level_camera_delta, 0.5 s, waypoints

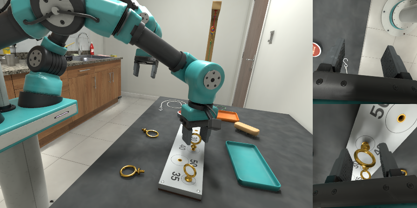R 137 267 479, 1 100 1, -95 1 -31, 50. L -44 130 767, -10 92 -37, -96 0 27, 67. Camera 331, 2 33 95, 100 -6 0

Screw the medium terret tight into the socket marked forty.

R500495501500389499500 L500500500
